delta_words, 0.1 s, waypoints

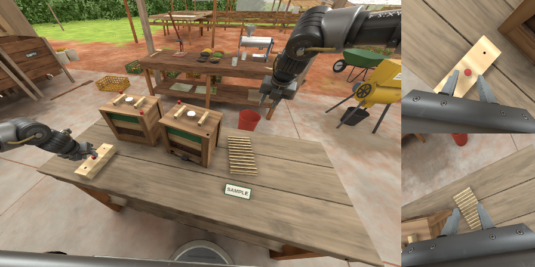R 290 319 501, 8 94 33, 91 6 -41, 40. L -571 570 408, -10 93 35, 96 0 27, 42. Base. Head 3 45. Camera 1479, 0 71 71, 100 0 0

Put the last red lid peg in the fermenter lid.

R left 1 L left 3 down 19 away 7 tipaway 1 B500500500 E498500
